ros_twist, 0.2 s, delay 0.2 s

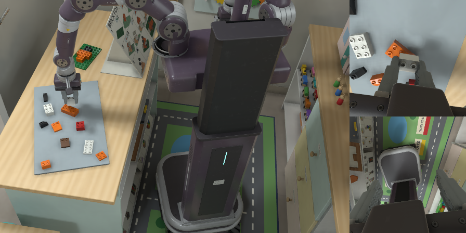R 328 -119 959, 0 0 -100, 0 -100 0, 94. L 102 569 856, 0 0 -100, -8 -100 0, 30. Base. Camera -1070 445 2065, 64 -17 -75, -18 -98 6

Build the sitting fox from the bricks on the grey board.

right_twist: {linear: {x: 0.002, y: 0.000, z: -0.001}, angular: {x: 0.00, y: 0.00, z: 0.00}}
right_gripper: {position: 0.094}
left_twist: {linear: {x: 0.231, y: -0.020, z: -0.001}, angular: {x: 0.00, y: 0.00, z: -0.36}}
left_gripper: {position: 0.020}
cmd_vel: {linear: {x: 0.000, y: 0.000}, angular: {z: 0.00}}
